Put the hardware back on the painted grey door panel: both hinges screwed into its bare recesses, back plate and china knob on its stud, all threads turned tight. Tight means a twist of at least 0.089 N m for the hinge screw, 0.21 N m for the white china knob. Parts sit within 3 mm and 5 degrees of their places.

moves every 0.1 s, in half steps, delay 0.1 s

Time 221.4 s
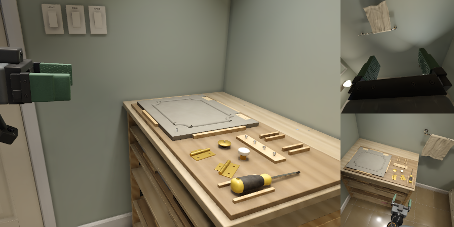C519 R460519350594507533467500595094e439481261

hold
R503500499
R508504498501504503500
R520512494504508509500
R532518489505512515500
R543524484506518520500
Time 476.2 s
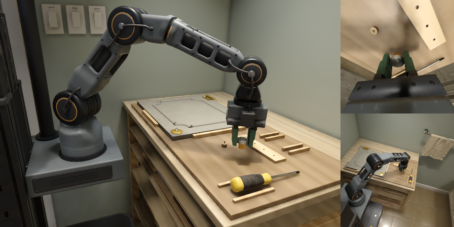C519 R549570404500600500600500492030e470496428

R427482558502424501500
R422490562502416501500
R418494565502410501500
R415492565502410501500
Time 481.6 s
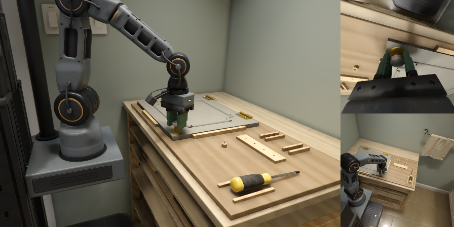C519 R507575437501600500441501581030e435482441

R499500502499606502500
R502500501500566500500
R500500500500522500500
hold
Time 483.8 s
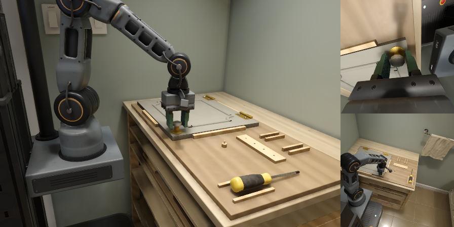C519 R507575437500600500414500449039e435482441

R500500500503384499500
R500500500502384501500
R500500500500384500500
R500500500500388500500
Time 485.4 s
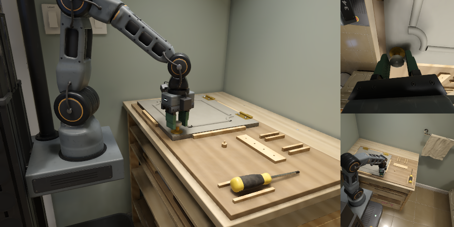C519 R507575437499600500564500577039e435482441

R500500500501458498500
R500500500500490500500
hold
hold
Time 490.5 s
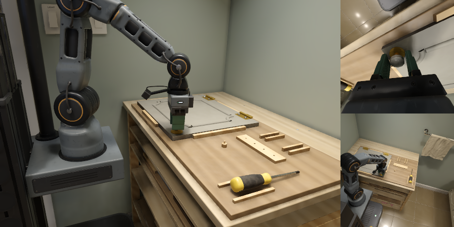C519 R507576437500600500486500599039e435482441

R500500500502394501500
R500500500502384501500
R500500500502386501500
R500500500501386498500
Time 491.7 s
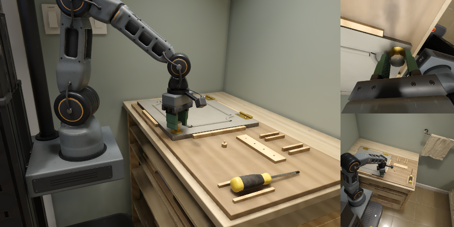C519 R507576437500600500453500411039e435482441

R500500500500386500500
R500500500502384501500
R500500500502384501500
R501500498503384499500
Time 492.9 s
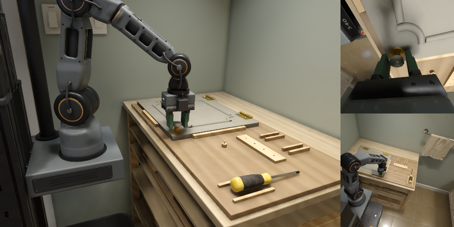C519 R507576437500600500585500553039e435482441

R500500500500412500500
R500500500500458500500
R500498500500488500500
hold
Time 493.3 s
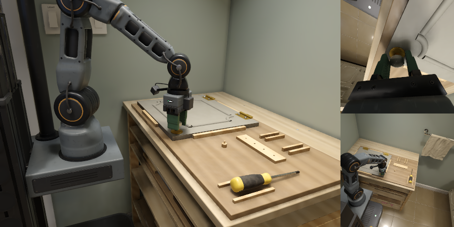C519 R507576437500600500548500588039e435482441

hold
R500500500500502500461
hold
hold
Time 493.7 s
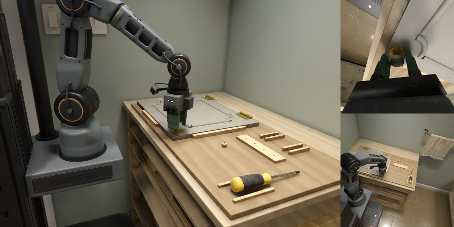C519 R507576437500600500548500588039e435482441

hold
hold
hold
R500500500500526500500
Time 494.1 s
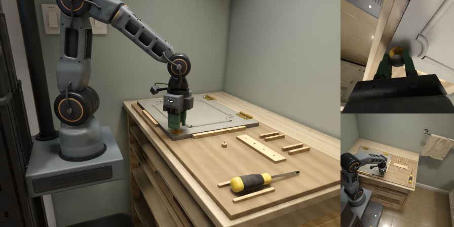C519 R507576437500600500548500587030e435482441

R500500500500572500500
R500500500500604500500
R500500500498612499500
R500500500498616499500
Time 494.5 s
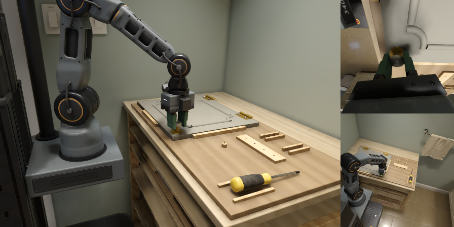C519 R507576437500600500593500538030e435482441

R500500500498616499500
R500500500500616500500
R502500501500614500500
R502500501497614501500
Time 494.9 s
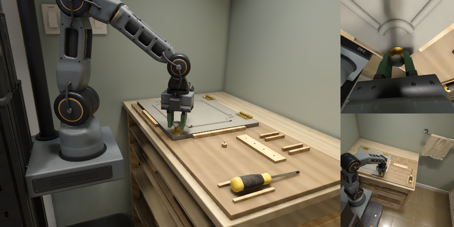C519 R507576437500600500588500453030e435482441

R502500501497614501500
R502500501498616499500
R502500501498616499500
R502500501498614499500
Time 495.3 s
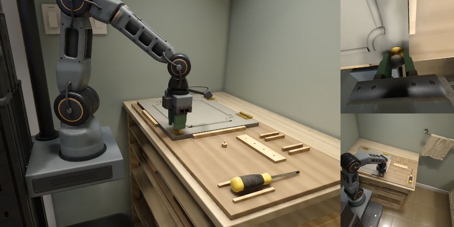C519 R507576437499600501521501402030e436482440

R500500500498614499500
R500500500496614500500
R500500500497614501500
R500500500497614501500
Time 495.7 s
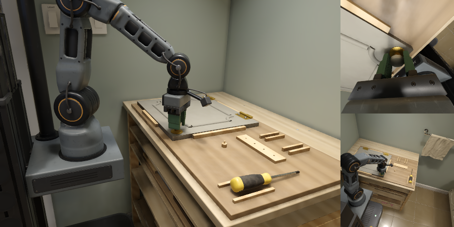C519 R507576437500600501439501421030e435482440

R500500500496614502500
R500500500496614502500
R500500500498616503500
R500500500499616502500
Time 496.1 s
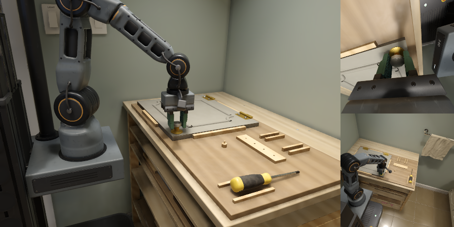C519 R507576437501600500400501495030e435482441

R500500500499614502500
R500500500499614502500
R500500500499616502500
R500500500499616502500
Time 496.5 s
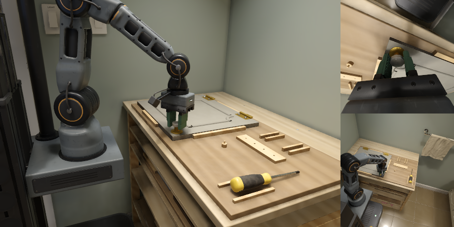C519 R507576437501600500431501573030e435482441

R500500500499616502500
R500500500500592500500
R500500500500544500500
hold
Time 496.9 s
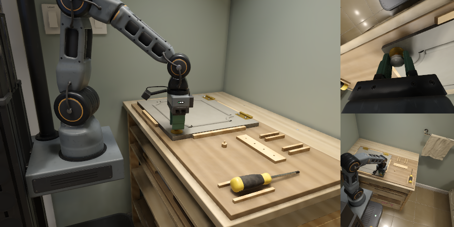C519 R507576437500600500487500599030e435482441

hold
R500500500500500500510
R500500500500500500509
hold
hold
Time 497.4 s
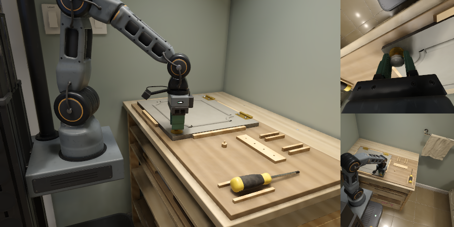C519 R507576437500600500487500599040e435482441

R500500500500492500500
R500500500500452500500
R500500500502408501500
R500500500502388501500
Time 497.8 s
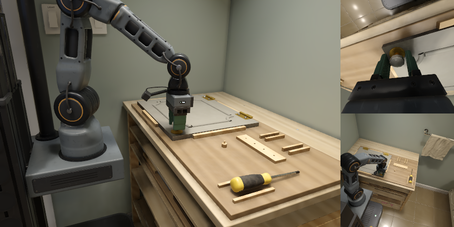C519 R507576437500600500453500588039e435482441

R500500500501386498500
R500500500501384498500
R500500500502386501500
R500500500502386501500
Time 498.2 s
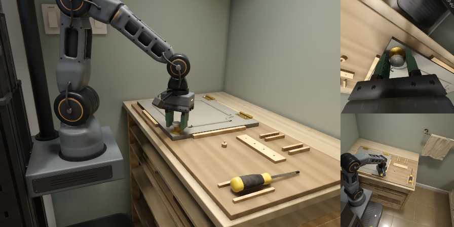C519 R507576437500600500402500522039e435482441

R500500500502386501500
R500500500500384500500
R502500501500384500500
R500500500503386499500
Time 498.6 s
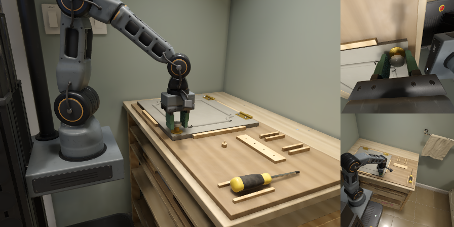C519 R507576437500600500420500439039e435482441

R500500500502386501500
R500500500502384501500
R500500500502384501500
R501500498501388498500
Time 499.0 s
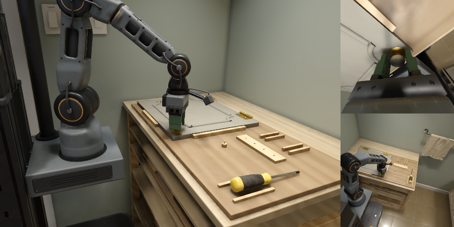C519 R507576437500600500495500400039e436482441

R500500500501386498500
R500500500502384501500
R500500500502384501500
R500500500500386500500
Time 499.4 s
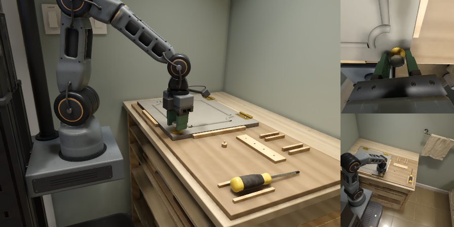C519 R507576437500600500573501432039e436482440

R500500500500386500500
R500500500502384501500
R500500500503386499500
R500500500501386498500
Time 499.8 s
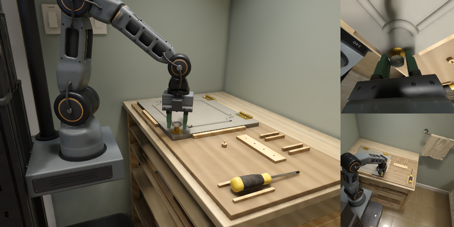C519 R507576437500600500599500512039e436482441

R500500500500386500500
R500500500502384501500
R500500500502394501500
R500500500501432498500
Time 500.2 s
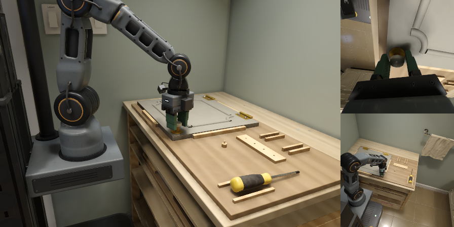C519 R507576437499600500557500582039e436482441

hold
R500498500500498500500
hold
R500500500500500500500
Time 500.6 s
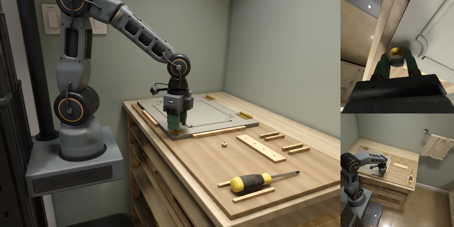C519 R507576437500600500548500588039e435482441

hold
R500500500500500500461
hold
hold
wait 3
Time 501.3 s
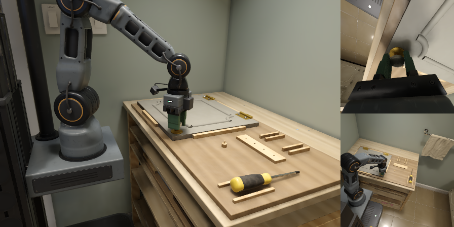C519 R507576437500600500548500588030e435482441

R500500500500508500500
R500500500500548500500
R500500500500592500500
R500500500500612500500
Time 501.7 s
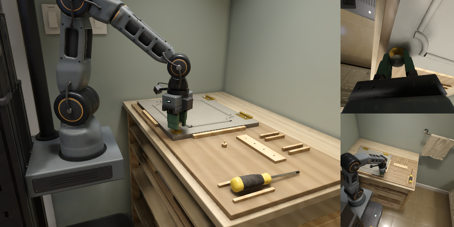C519 R507576437500600500576500565030e435482441

R500500500498614499500
R500500500497616501500
R500500500499614502500
R500500500499614502500
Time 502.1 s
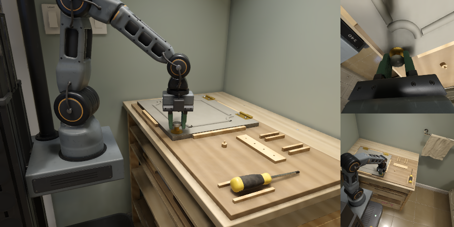C519 R507576437500600500599500485030e435482441

R500500500499616502500
R500500500499616502500
R500500500499616502500
R500500500497616501500
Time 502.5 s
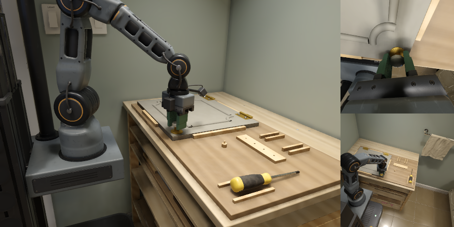C519 R507576437500600500552500414030e435482441

R500500500498614499500
R500500500498616499500
R500500500497614501500
R500500500497614501500
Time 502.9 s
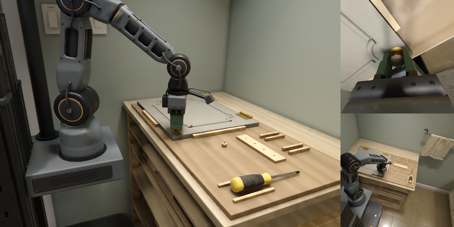C519 R507576437500600501467501405030e435482440

R500500500497614501500
R500500500496616502500
R500500500496614502500
R500500500496614502500
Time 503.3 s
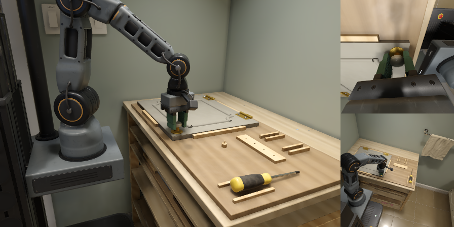C519 R507576437501600501407501463030e435482441

R500500500498614503500
R500500500499616502500
R500500500499616502500
R500500500499614502500
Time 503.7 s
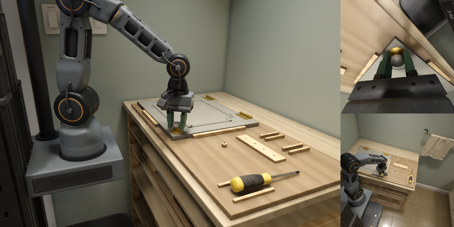C519 R507576437501600500412501547030e435482441

R500500500499616502500
R500500500499616502500
R500500500500606500500
R500500500500568500500
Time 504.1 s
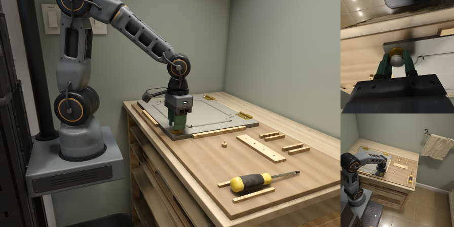C519 R507576437500600500477500597030e435482441

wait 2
R500500500500500500500
R500500500500500500510
R500500500500500500509
hold
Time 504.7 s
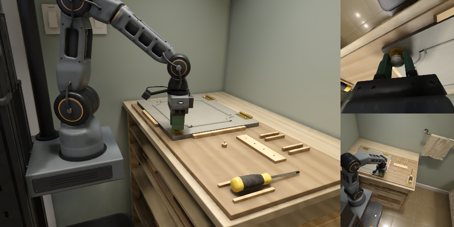C519 R507576437500600500488500599030e435482441

hold
R500500500500492500500
R500500500500452500500
R500500500500408500500
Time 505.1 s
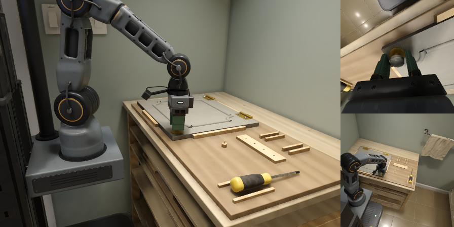C519 R507576437500600500481500598039e435482441

R500500500502390501500
R500500500502386501500
R500500500503386499500
R500500500503384499500
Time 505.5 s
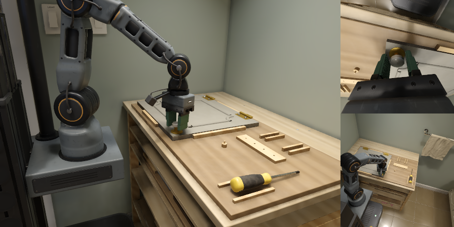C519 R507576437500600500415500552039e436482441

R500500500500384500500
R500500500500386500500
R500500500502386501500
R500500500502384501500
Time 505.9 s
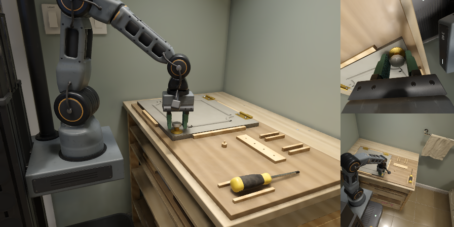C519 R507576437500600500405500469039e436482441

R500500500503384499500
R500500500503386499500
R500500500500386500500
R500500500500386500500
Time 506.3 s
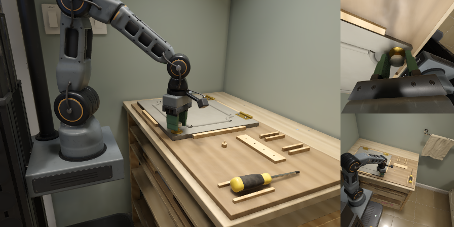C519 R507576437500600500463500407039e436482441

R500500500500384500500
R501500498502386501500
R500500500502386501500
R500500500503386499500
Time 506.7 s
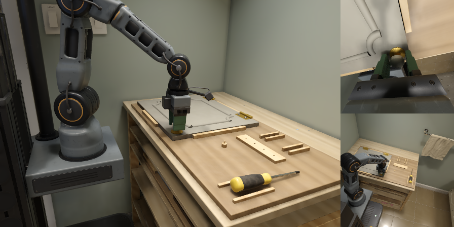C519 R507576437500600500547500412039e436482441

R500500500501386498500
R500500500500386500500
R500500500500384500500
R500500500502386501500
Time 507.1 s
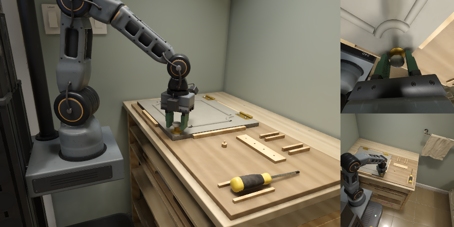C519 R507576437500600500598500479039e436482441

R500500500502384501500
R500500500503386499500
R500498500501386498500
R500498500500392500500
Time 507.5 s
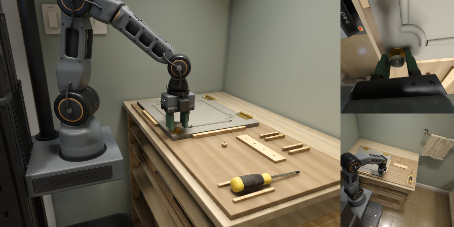C519 R507576437500600500579500561039e435482441

R500500500500432500500
R500502500500478500500
R500500500
hold
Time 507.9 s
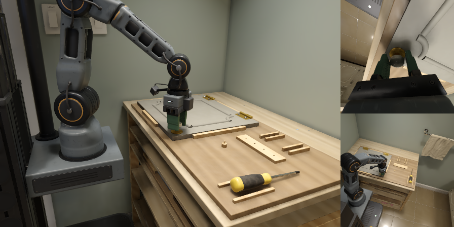C519 R507576437500600500548500588039e436482441

R500500500500500500461
R500500500
hold
hold
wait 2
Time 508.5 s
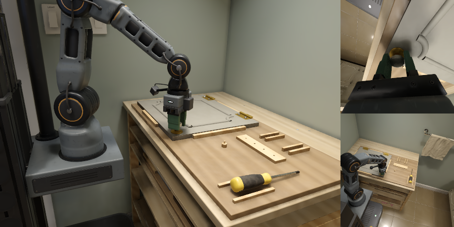C519 R507576437500600500548500588030e436482441

hold
hold
R500500500500506500500
R500500500500532500500
R500500500500562500500
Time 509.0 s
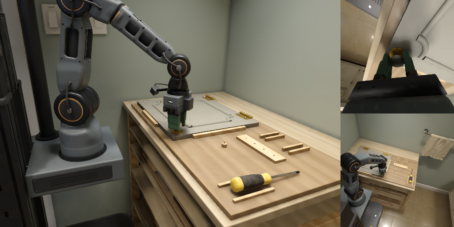C519 R507576437500600500552500585030e436482441

R500500500500586500500
R500500500500602500500
R500500500498610499500
R500500500498608499500
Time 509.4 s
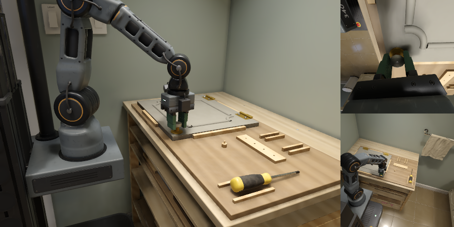C519 R507576437500600500594500533030e435482441

R500500500497610501500
R500500500499612502500
R500500500500612500500
R500500500500608500500
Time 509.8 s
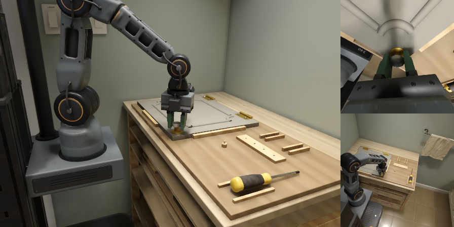C519 R507576437500600500588500453030e436482441

R500500500500588500500
R500500500498564499500
R500500500497556501500
R500500500497552501500
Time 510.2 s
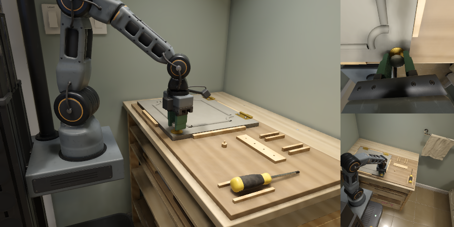C519 R507576437500600501545501411030e436482440

R500500500498534499500
hold
hold
R500500500500502500520
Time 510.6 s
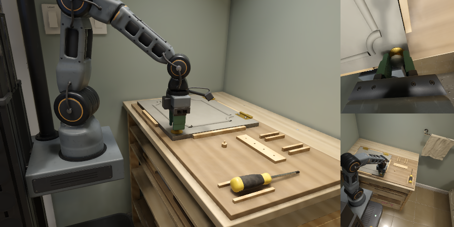C519 R507576437500600501527501404030e436482440

hold
hold
hold
hold
hold
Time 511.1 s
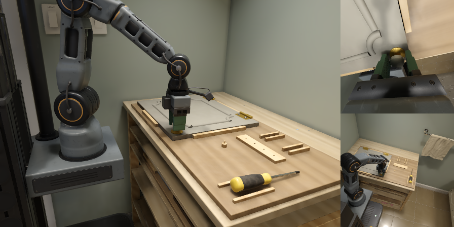C519 R507576437500600501526501404050e436482440

hold
hold
R500484500500500500520
R502466501
R504450500499504497500
